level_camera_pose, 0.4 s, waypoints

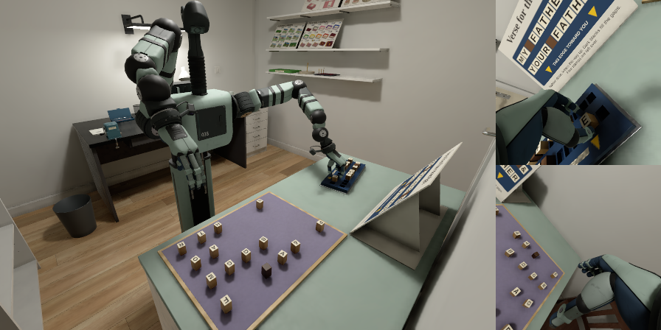R -136 258 468, 0 100 0, 66 0 -75, 81, tips 13 -10 103, 18 89 104, 3 90 105, -11 90 102. L 394 516 912, 2 100 2, -82 1 57, 15, tips 14 -20 104, 14 -57 106, 6 -38 52, -8 -36 47. Base. Camera 561, 0 45 89, 100 1 0
R466565367500600500566500425081t500500500i500500500m500500500r500500500 L599629478502600502418501557015t500500500i500500500m500500500r500500500 B500500500

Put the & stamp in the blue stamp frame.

L591620467502600501420501560019t499504501i499495500m500502508r500502507
